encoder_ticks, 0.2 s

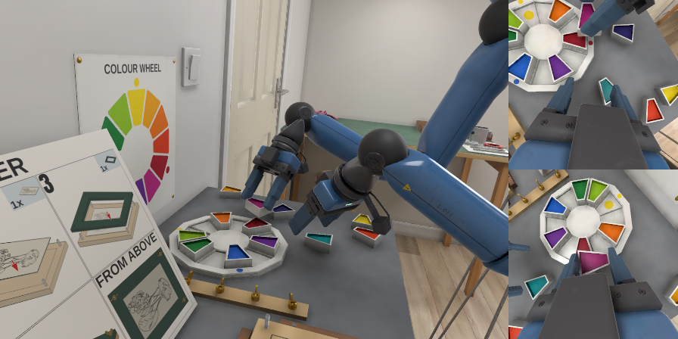R joints 4 13 103 30 -91 -47, 587 -139 870, 40 47 -79, 77 -64 0, 55. L joints -25 4 116 17 -87 -26, 479 -40 870, 34 -48 -81, -82 -58 -1, 70. Torso joints 624. Base. Camera 606 625 1182, -1 -95 -30, -100 -2 7
2092,2196,3216,2385,1015,1516,55,1766,2089,3363,2241,1059,1750,70,624,0,0,2048

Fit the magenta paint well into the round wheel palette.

2091,2222,3181,2425,975,1432,44,1773,2085,3367,2304,1031,1663,70,624,0,0,2048
